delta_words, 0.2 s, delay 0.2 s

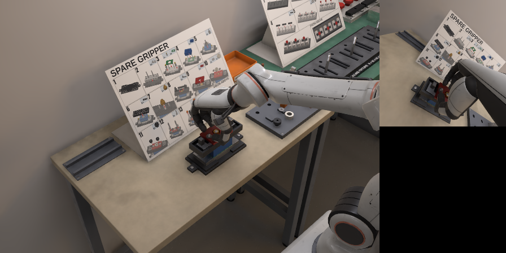R 26 853 905, -3 100 5, -66 -5 75, 14, tips 25 42 155, 24 92 156, 9 62 105, -14 57 93, -30 56 84. Base. Camera 942, -3 67 74, 100 4 0

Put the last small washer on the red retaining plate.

R right 1 up 24 open 1t500500500i500500500m500500500r500500501l500500500 B500500500
